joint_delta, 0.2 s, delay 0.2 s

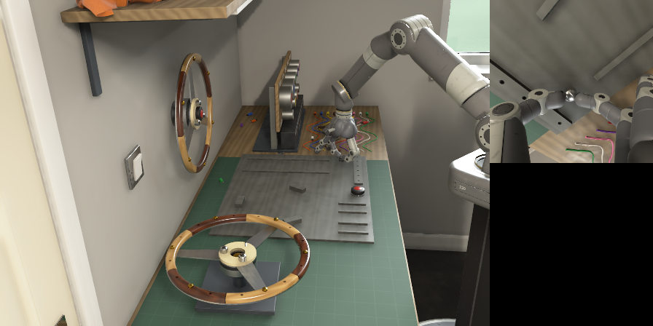R joints 92 53 -6 82 -7 51 -22, -1 -646 25, 0 -3 -100, -3 -100 3, 13, tips 0 -21 158, 30 108 170, 0 16 160, -30 105 171. Torso joints 810. Base. Camera 1310 634 879, -50 -75 -43, -81 58 -6

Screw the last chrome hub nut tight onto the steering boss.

R479411524561463530416487t500506497i500496502m500492496r500489505 B500500500
